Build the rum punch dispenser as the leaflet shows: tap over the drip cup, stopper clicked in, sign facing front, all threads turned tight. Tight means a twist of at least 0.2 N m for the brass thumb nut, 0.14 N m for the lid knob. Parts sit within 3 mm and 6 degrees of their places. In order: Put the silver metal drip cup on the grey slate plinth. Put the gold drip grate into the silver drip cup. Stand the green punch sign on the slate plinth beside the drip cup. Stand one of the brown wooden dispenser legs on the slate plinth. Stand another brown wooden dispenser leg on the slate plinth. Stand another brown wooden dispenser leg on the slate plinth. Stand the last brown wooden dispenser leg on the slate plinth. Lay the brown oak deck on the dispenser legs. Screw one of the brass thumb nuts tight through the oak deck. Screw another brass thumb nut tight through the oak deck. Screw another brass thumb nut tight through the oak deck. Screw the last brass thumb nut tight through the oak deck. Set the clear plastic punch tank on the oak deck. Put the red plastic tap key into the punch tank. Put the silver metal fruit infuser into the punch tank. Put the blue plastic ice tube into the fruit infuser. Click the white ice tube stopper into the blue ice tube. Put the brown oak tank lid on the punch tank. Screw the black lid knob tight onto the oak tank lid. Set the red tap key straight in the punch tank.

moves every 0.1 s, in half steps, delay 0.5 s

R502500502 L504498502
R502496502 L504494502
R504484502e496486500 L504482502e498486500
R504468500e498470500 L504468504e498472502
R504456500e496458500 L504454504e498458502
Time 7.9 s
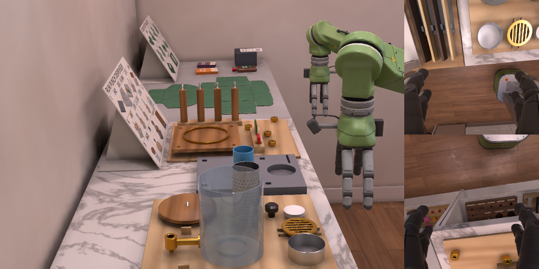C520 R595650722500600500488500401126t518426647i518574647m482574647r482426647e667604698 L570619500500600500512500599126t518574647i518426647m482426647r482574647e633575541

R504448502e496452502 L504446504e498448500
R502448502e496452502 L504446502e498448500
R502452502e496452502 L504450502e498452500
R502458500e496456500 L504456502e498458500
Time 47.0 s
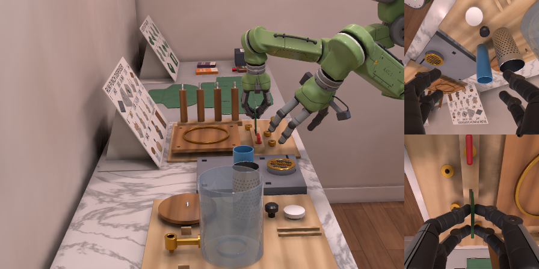C520 R537644694500598518400500499000t518494646i518509646m482508646r482493646e613591695 L550611564460582540429500430094t519555647i518445647m482445647r482554647e629592583

R539502399506500500500
R555516407504500501500
R563526421502498501500
R565530432502498501500
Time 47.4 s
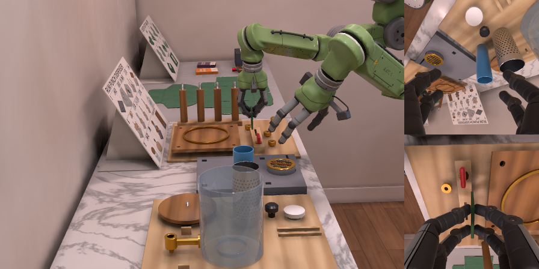C520 R534638679500597522400500499000t518494646i518509646m482508646r482493646e607586689 L550611564460582540429500430094t519555647i518445647m482445647r482554647e629592583

R560532445
R552530455
R542524466
R532518475
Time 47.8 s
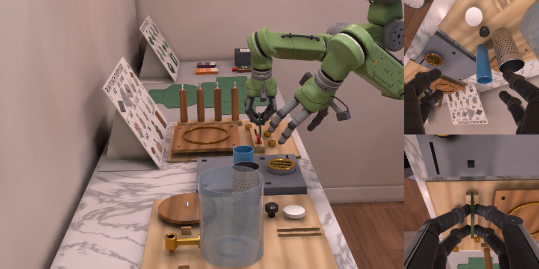C520 R544641656499596527400499498000t518494646i518509646m482508646r482493646e610584682 L550611564460582541429500430094t519555647i518445647m482445647r482554647e629592583

R523512485
R516508491
hold
hold
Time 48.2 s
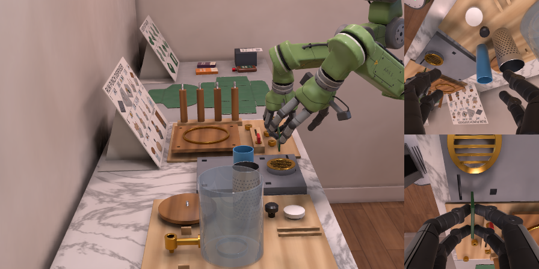C520 R554646646498596528400499498000t518494646i518509646m482508646r482493646e614585680 L550611564460582541429500430094t519555647i518445647m482445647r482554647e629592583

hold
hold
R501498503500498500500
R501498504
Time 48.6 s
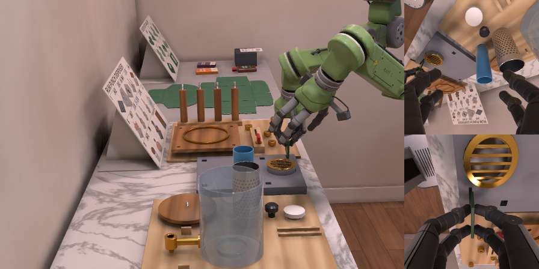C520 R558649643498596528400499498000t518494646i518509646m482508646r482493646e615586679 L550611564460582541429500430094t519555647i518445647m482445647r482554647e629592583

hold
hold
hold
R503504503
R503508503498500499500e501514503 Le498498499
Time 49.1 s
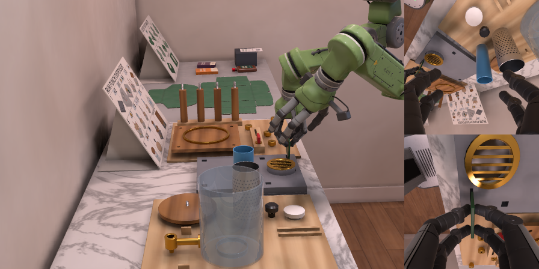C520 R558649643498596528400499497000t518494646i518509646m482508646r482493646e615586679 L550611564460582541429500430094t519555647i518445647m482445647r482554647e629592583

R504510501e501520503 Le498496499
R502512501
R502508501
R501506503
hold
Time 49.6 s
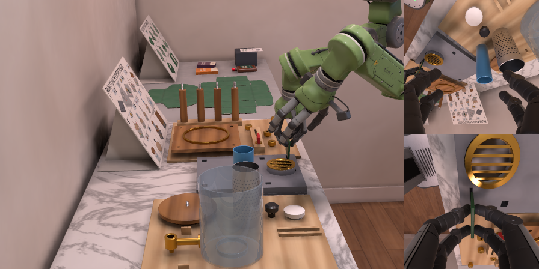C520 R558650643499596527400499497000t518494646i518509646m482508646r482493646e615587680 L550611564460582541429500430094t519555647i518445647m482445647r482554647e629592583

hold
hold
R502500501
R503500499
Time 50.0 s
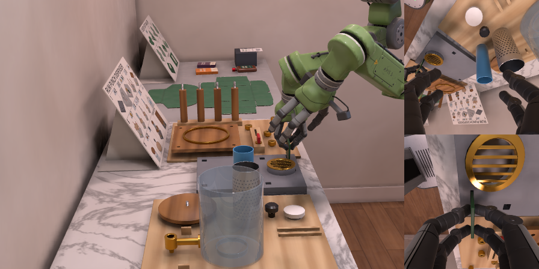C520 R559652643499596527400500497000t518494646i518509646m482508646r482493646e615589680 L550611564460582541429500430094t519555647i518445647m482445647r482554647e630592583

R503500499497500501500
R503500499496500501500
R501500503494500500500
R502500505489500500500
R502504507489500500500
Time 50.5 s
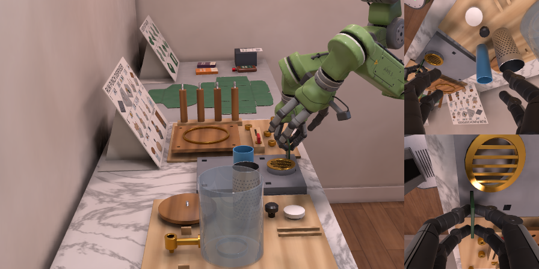C520 R559652643499596527400500497000t518494646i518509646m482508646r482493646e615589679 L550611564460582541429500430094t519555647i518445647m482445647r482554647e630592583

R502506507489500500500
R502510507
R502512505494500500500
R501514504
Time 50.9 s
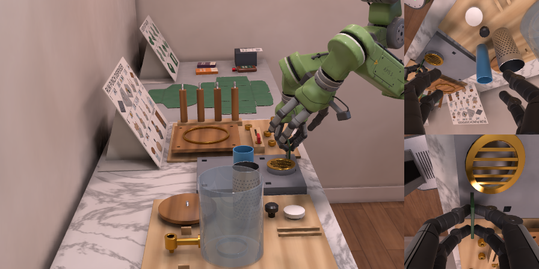C520 R559653643499597522400499497000t518494646i518509646m482508646r482493646e616590681 L550611564460582541429500430094t519555647i518445647m482445647r482554647e630592583

R501512503
hold
hold
hold
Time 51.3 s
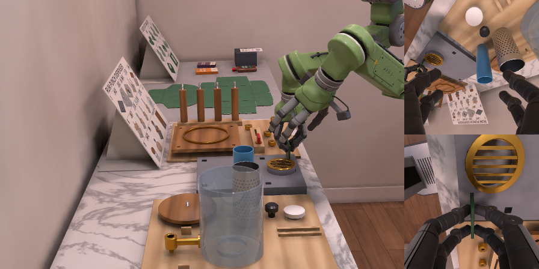C520 R559655644499599517400499497000t518494646i518509646m482508646r482493646e618592684 L550611564460582541429500430094t519555647i518445647m482445647r482554647e630592583

R502500501t500508496i500487494m500488494r500512494 Lt499505500i500494500m500494500r500506500
Rt500499500i500499500m500499500r500501500 L501500503t499511500i500488500m500489500r500512500
Ri500501500m500501500r500499500e498512499 Lt500515500i500484500m500484500r500516500e498500499
R501498503t500499500i500502500m500501500r500499500 Lt500512500i500486500m500486500r500514499
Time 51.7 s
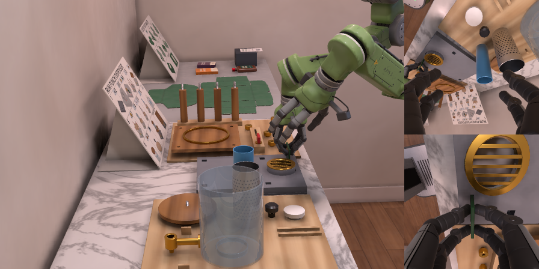C520 R559657644499599516400499497000t518494646i518509646m482508646r482493646e618592684 L550611564460582541429500430094t519555647i518445647m482445647r482554647e630592583

R501500503t500499500i500502500m500502500r500498500 Lt500508499
Rt500498500i500502500m500502500r500498500 Li500497500
Rt500491500i500508500m500508500r500491500
R502496501t500486500i500513500m500513500r500486500
R503488503t500482500i500517500m500517500r500482500
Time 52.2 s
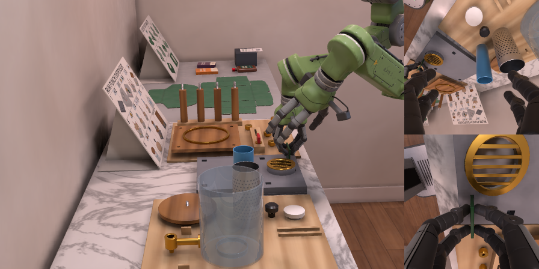C520 R559657644499599516400499497003t518492647i518511647m482510647r482491647e618594684 L550612564460582541429500430125t518570647i518429647m482429647r482571647e629592583

R503478503i500512500m500512500r500487500
R501472503i500506500
R501468504500498500500
R494472517503486499500
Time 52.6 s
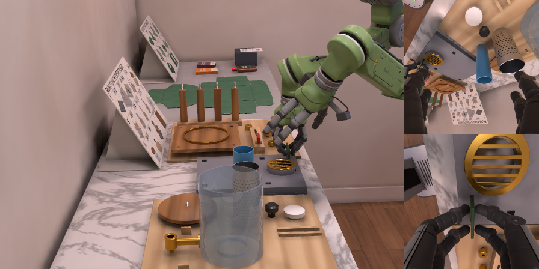C520 R559657644499599516400499497013t518487647i518516647m482515647r482486646e618594684 L550611564460582541429500430126t518574646i518426647m482426647r482574646e630592583

R485478531506472496500
R471474551506464496500
R462468571506462496500
R455464588507460498500
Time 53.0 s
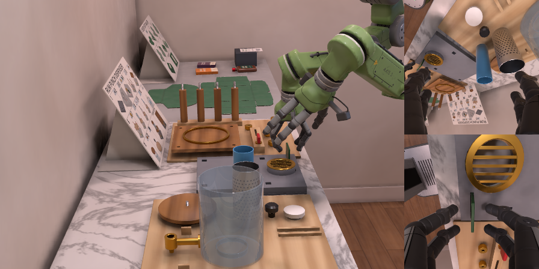C520 R559652644499599516400499497042t518471647i518529647m482529647r482472647e618591684 L550611564460582541429500430126t518574646i518426647m482426647r482574646e630592583

R450462597507458498500
R450460599506458500500
R451460601506458500500
R453460602506458502500
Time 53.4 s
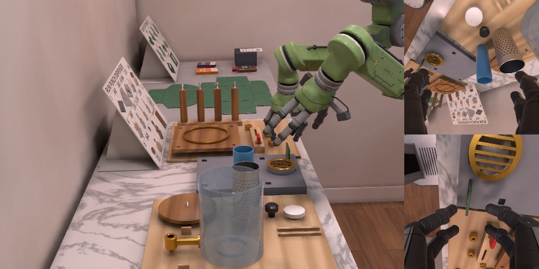C520 R554646652497598519403502476042t518471647i518529647m482529647r482471647e618591686 L550612564460582541429500430126t518574646i518426647m482426647r482574646e629592583

R453460602505458504500
R453460602507458505500
R454460605506458506500
R456462605504456506500
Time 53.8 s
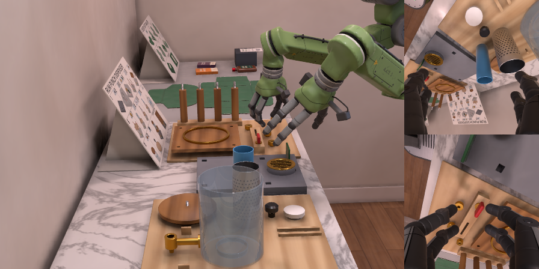C520 R542637675492597521417505444042t518471647i518529647m482529647r482471647e617592691 L550611564460582541429500430126t518574646i518426647m482426647r482574646e630592583

R458464606502454507500
R462466605501454509500
R466470605501454509500
R474476595501456509500
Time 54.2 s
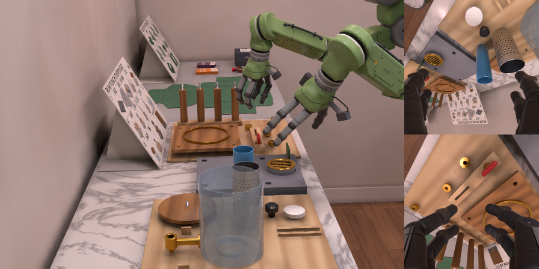C520 R532630694484596521435505424042t518471647i518529647m482529647r482471647e614594696 L550611564460582541429500430126t518574646i518426647m482426647r482574646e630592583

R481482582500458511500
R491492567498464510500
R498498552497472508500
R504502536498480506500
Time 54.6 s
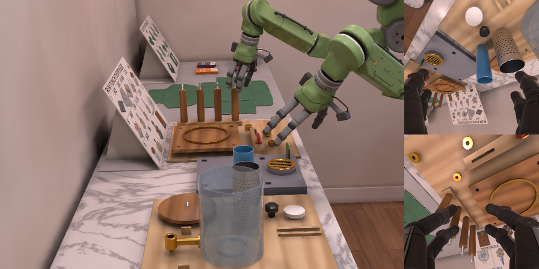C520 R523623717473595514464504407042t518471647i518529647m482529647r482471647e609596703 L550611564460582541429500430126t518574646i518426647m482426647r482574646e630592583

R505504521499488504500
R504502508499494504500
hold
hold
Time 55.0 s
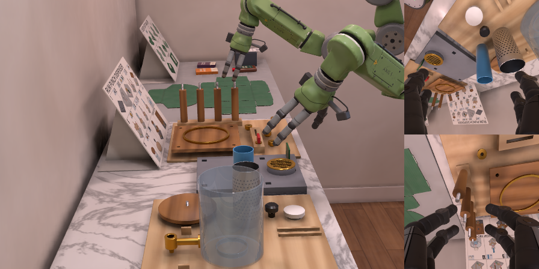C520 R519620734464593503494500400042t518471647i518529647m482529647r482471647e606596710 L550611564460582541429500430126t518574646i518426647m482426647r482574646e630592583

hold
hold
hold
R504500499
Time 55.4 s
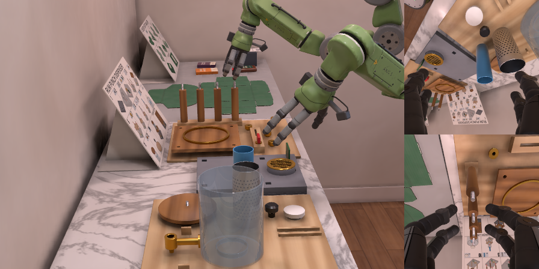C520 R519620737462593499500499400042t518471647i518529647m482529647r482471647e607597711 L550611564460582540429500430126t518574646i518426647m482426647r482574646e630592583

L503498503
R503498499
hold
L503500499
hold
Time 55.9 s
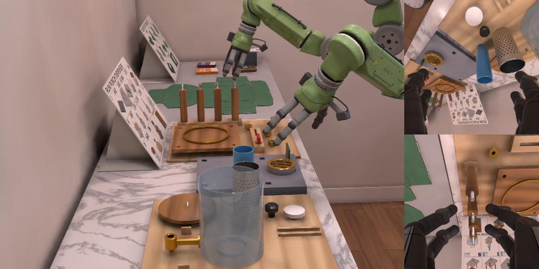C520 R520621737462593499500499400042t518471647i518529647m482529647r482471647e607597711 L550611564460582540429500430126t518574646i518426647m482426647r482574646e630592583

R503502499e504492499
R503508499e503496497 Le500494500
R502520501501500498500
R502536501
R503542499502500501500
R503546499502500501500
